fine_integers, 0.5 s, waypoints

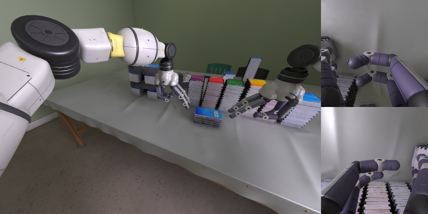R 722 -498 77, 1 4 -100, 24 97 4, 76, tips 29 48 172, 29 149 218, -29 149 218, -29 18 209. L 856 39 78, -1 -4 -100, 24 97 -4, 83, tips 29 -40 152, 29 -149 218, -29 -149 218, -29 -35 156. Camera 181 10 474, 84 9 -53, 11 -99 0
72240,-49844,7676,3802,31102,648,7574,2945,4781,17180,2948,14915,21791,-2948,14892,21761,-2948,1844,20889,85623,3940,7776,-3825,-31139,702,8293,2948,-4024,15207,2948,-14877,21776,-2948,-14881,21774,-2948,-3451,15592

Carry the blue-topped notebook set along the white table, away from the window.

72759,-49119,4466,3641,31253,-237,7703,2945,4580,16787,2948,14838,21800,-2948,14903,21755,-2948,3343,19424,85088,3134,4525,-3635,-31223,-272,8328,2948,-4030,15237,2948,-14911,21753,-2948,-14913,21752,-2948,-3447,15671
